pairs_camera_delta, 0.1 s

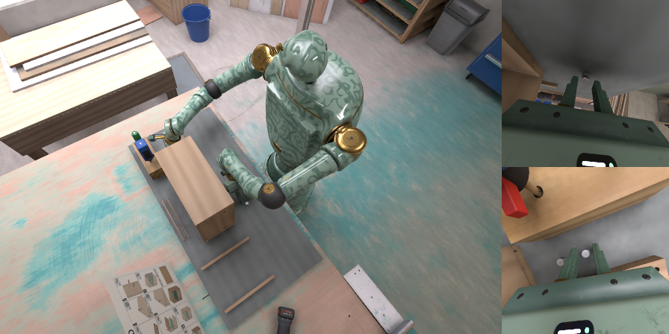R -390 -52 1301, -34 55 76, -44 -81 39, 27. L -22 146 1205, 35 85 40, 83 -48 28, 27. Base. Camera 1183, 4 -45 -89

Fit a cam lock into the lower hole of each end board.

R: position x=+0 y=+0 z=+0 rotation rx=+0.0 ry=+0.0 rz=+0.0 | L: position x=+2 y=-6 z=-15 rotation rx=+7.3 ry=-4.0 rz=+2.3 | base forward=+0 left=+0 turn_left=+0.0
